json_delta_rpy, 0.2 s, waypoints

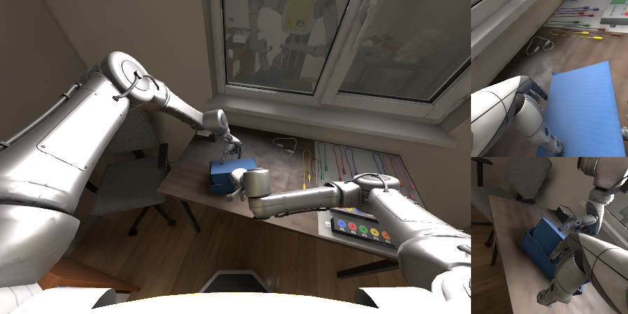R 481 -8 95, -2 -1 -100, 92 39 -2, 50, tips 11 5 134, 16 97 136, 6 47 80, -11 43 71. L 647 17 95, -35 14 -93, -62 71 34, 64, tips 10 4 133, 16 -105 135, 7 -47 80, -11 -44 71. Base. Head 0 49. Camera 134 -1 706, 66 0 -75, 0 -100 0

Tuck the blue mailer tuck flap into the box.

{"right": {"position": {"x": -10.9, "y": 14.9, "z": -14.8}, "rotation": {"roll": 0.5, "pitch": -6.4, "yaw": 0.0}, "grip": 0.50, "thumb": {"thumb_x": 0.3, "thumb_y": -0.1, "thumb_z": 0.0}, "index": {"index_x": 0.2, "index_y": 2.6, "index_z": -0.9}, "middle": {"middle_x": -0.2, "middle_y": 0.3, "middle_z": -0.1}, "ring": {"ring_x": 0.0, "ring_y": 0.0, "ring_z": 0.1}}, "left": {"position": {"x": -1.6, "y": 0.2, "z": -2.9}, "rotation": {"roll": -1.0, "pitch": -0.5, "yaw": 0.0}, "grip": 0.47, "thumb": {"thumb_x": 0.9, "thumb_y": -4.3, "thumb_z": 0.8}, "index": {"index_x": 1.0, "index_y": 0.3, "index_z": 0.3}, "middle": {"middle_x": 0.0, "middle_y": 0.0, "middle_z": 0.1}, "ring": {"ring_x": 0.0, "ring_y": 0.0, "ring_z": 0.1}}, "head": {"pan": 0.1, "tilt": 0.0}}
